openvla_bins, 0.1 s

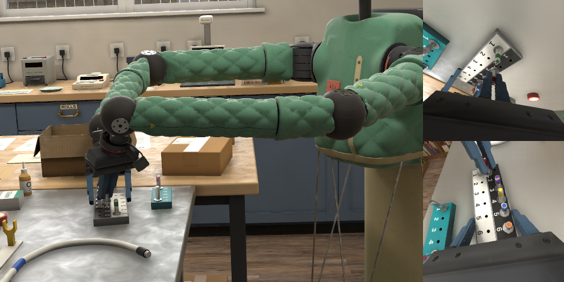R -250 139 1740, 14 83 -54, -99 7 -14, 80. L -245 118 1630, -23 83 51, -78 15 -61, 8. Camera 511, -4 -98 -21

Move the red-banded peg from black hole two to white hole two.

128 128 128 128 128 128 162 133 130 129 128 128 128 1
